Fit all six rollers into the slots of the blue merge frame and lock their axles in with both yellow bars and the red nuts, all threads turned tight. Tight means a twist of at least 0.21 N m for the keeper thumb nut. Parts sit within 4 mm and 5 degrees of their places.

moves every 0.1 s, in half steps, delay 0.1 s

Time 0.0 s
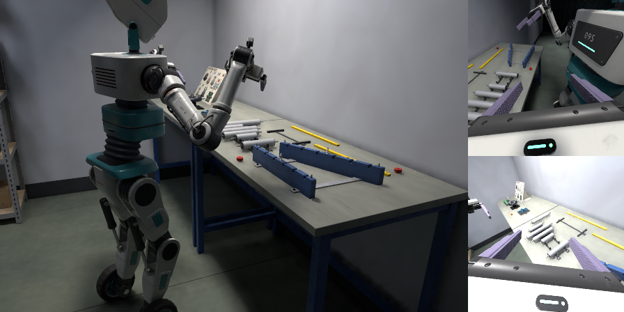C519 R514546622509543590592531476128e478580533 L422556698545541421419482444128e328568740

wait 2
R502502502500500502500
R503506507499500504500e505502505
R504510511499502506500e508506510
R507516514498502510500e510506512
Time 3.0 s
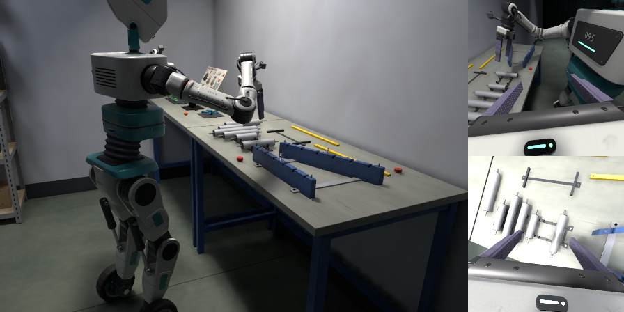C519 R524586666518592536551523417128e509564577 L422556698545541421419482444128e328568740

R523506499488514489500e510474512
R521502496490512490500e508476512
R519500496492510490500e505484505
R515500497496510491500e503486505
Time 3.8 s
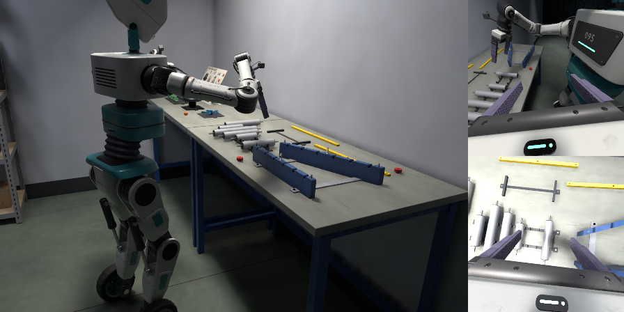C519 R531587665533592523541509409128e512557581 L422556698545541421419482444128e328568740

R500516500500500500460
R500536500500500500460
R500560500500500500460
R500576500
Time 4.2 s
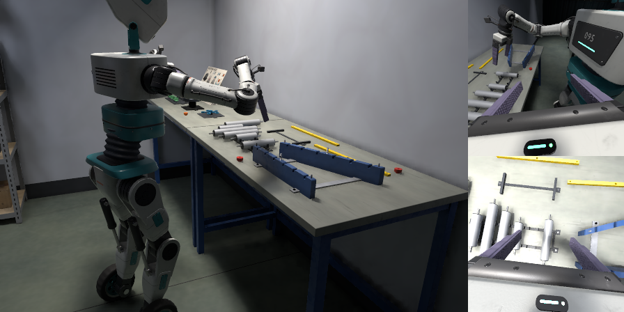C519 R531595665532592523541508409127e511560579 L422556698545541421419482444128e328568740

R498582500500500500460
R498578500500500500460
R500560500500500500467
R500540500
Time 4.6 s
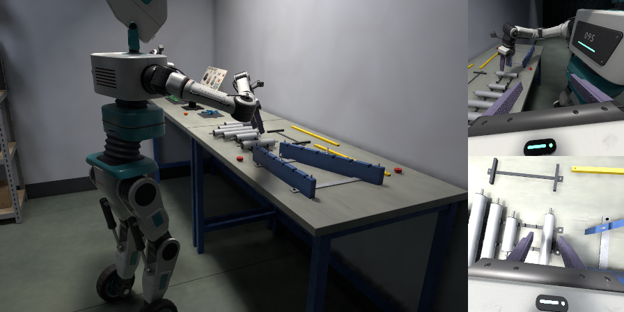C519 R531611665532592523541508409053e509565576 L422556698545541421419482444128e328568740

R500520500
hold
hold
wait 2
R502518500
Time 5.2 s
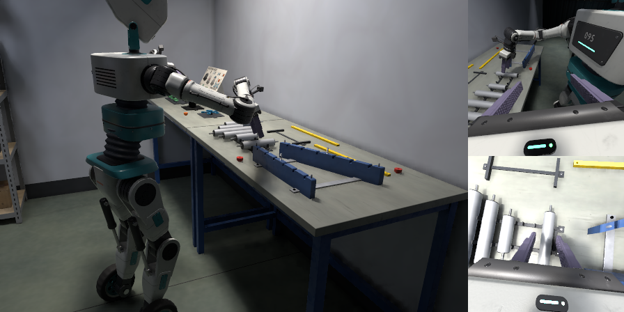C519 R531614665532592523541508409053e508566575 L422556698545541421419482444128e328568740

R502536500
R500546500
R500546500
R500542500
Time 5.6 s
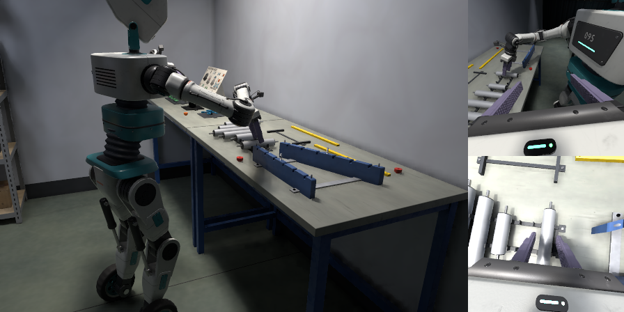C519 R531623665532592523541508409053e507569575 L422556698545541421419482444128e328568740

R502534500502500500500
R500520500
R500506500
hold
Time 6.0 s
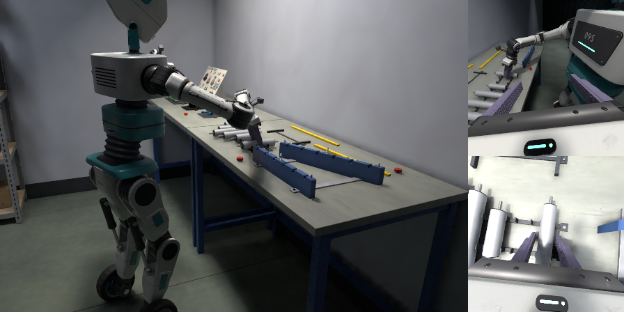C519 R531627665532592524541509409053e506571574 L422556698545541421419482444128e328568740

R500500500500500500474
hold
hold
hold
hold
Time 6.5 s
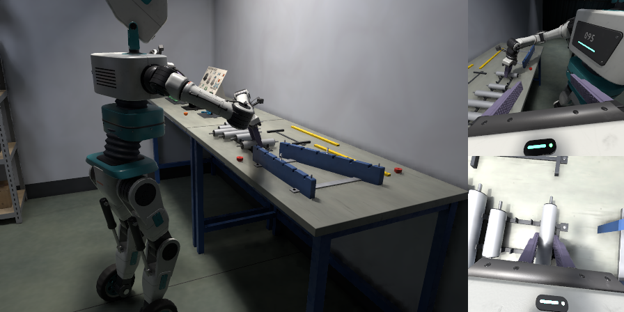C519 R531627665532592524541509409037e506571574 L422556698545541421419482444128e328568740

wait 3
R500480500
R501458496
R510436480
R521426459498500500500
